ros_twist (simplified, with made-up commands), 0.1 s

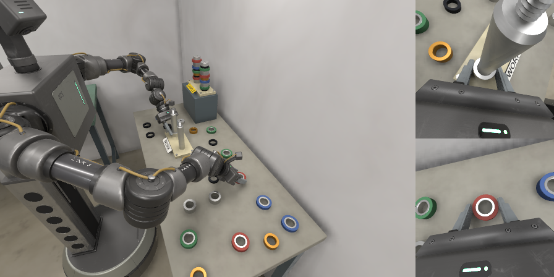R 728 -218 20, 69 17 -71, 24 -97 0, 56. L 490 143 38, 34 -62 -71, -88 -48 0, 47. Base. Camera 457 -729 667, 19 76 -62, 97 -23 1

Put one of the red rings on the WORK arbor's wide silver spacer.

right_twist: {linear: {x: 0.000, y: 0.000, z: 0.000}, angular: {x: 0.00, y: 0.00, z: 0.00}}
right_gripper: {position: 0.047}
left_twist: {linear: {x: 0.000, y: 0.000, z: 0.000}, angular: {x: 0.00, y: 0.00, z: 0.00}}
left_gripper: {position: 0.062}
cmd_vel: {linear: {x: 0.000, y: 0.000}, angular: {z: 0.00}}
